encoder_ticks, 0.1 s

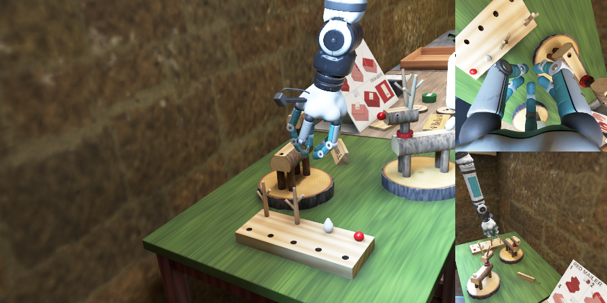R joints -7 31 138 2 -7 95, 468 51 182, 31 3 -95, 0 -100 -4, 26, tips 0 -21 147, 20 -7 147, 12 17 146, -12 17 147, -20 -7 147. Torso joints 859. Base. Camera 33 832 544, 61 -70 -36, -78 -61 -13
1967,2396,3617,2074,1972,3133,26,0,-21,147,20,-7,147,12,17,146,-12,17,147,-20,-7,147,859,0,0,2048

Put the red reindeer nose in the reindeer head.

1943,2409,3632,2041,1951,3079,26,0,-21,147,20,-7,147,12,17,146,-12,17,147,-20,-6,147,859,0,0,2048
